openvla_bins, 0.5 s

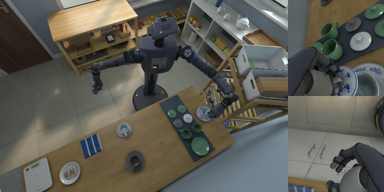R -430 -31 1189, -13 98 -13, 3 14 99, 24, tips 15 27 124, 23 67 125, 6 66 125, -10 40 66, -22 39 60. L 555 142 1144, -1 45 89, 79 -55 28, 8, tips 15 -34 124, 22 -54 126, 3 -59 126, -12 -51 121, -28 -53 109. Base. Camera 1201, 1 -45 -89

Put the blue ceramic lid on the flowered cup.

128 128 128 128 128 128 65 128 128 128 128 128 128 128 128 128 128 128 128 128 128 128 128 120 141 128 128 128 0 128 128 128 128 128 128 128 128 128 128 128 128 128 128 128 128 128 128
